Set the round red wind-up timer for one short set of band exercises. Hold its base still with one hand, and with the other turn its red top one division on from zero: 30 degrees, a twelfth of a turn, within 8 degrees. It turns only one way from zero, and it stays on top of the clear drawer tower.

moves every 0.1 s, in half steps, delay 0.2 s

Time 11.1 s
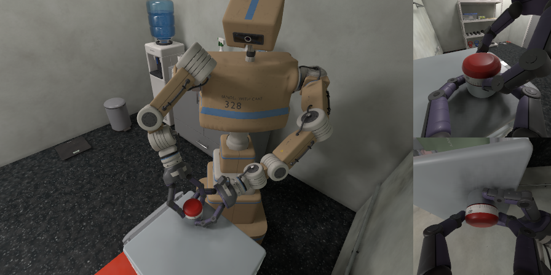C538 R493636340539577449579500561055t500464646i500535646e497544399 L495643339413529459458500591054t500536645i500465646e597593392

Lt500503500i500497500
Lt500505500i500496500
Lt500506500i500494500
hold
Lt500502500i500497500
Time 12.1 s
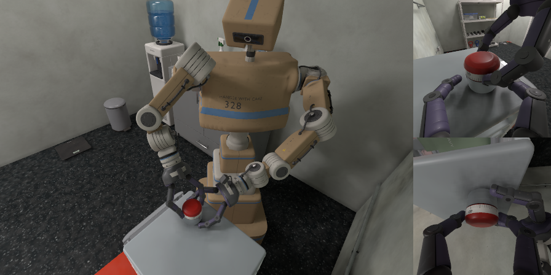C538 R492635339539577449579500561054t500464646i500535646e496544399 L499642341414529459457500590087t500553646i500448647e602589391

R455496491500506500500 L557474530
R442496487500508500500 L554474527
R448498486498508501500 L548478525
R462502490498506501500e478518487 L543478523
R480502496e496524487 L538480519
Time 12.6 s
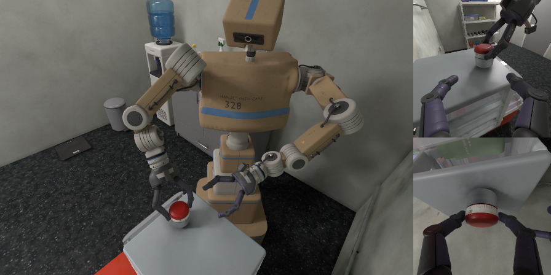C538 R481635336536577447582500557054t500464646i500535646e487545396 L513636348414529459457500590092t500555646i500446647e616580388

R496502500t500524494i500464488e504518491 L533484517
Rt500508499i500487498e504512496 L528486515
R504498503t500499500i500501500 L521488512
R502498504t500497500i500503500 L514492506
Rt500496500i500505500
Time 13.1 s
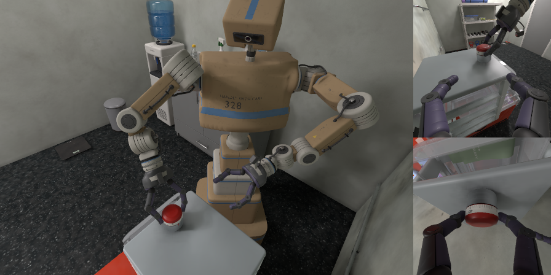C538 R478636335535577446583500556057t500462646i500535646e487548395 L521632351414529459457500590092t500555646i500446647e624575388

Rt500492500i500510500
Ri500508500
Rt500496500i500505500
hold
Rt500501500 L499498503
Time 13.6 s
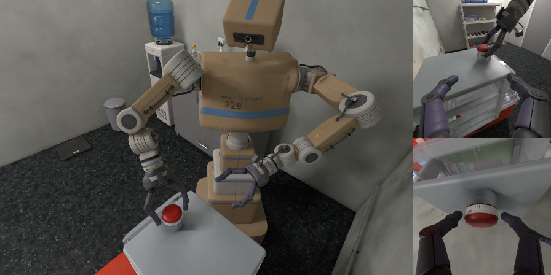C538 R478637335535577446583500556075t500454646i500545646e487548395 L521632352414529459457500590092t500555646i500446647e624575388

hold
L501498502
L501498502
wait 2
R493476517t500491500i500509500
R482452531
R471426546i500508500
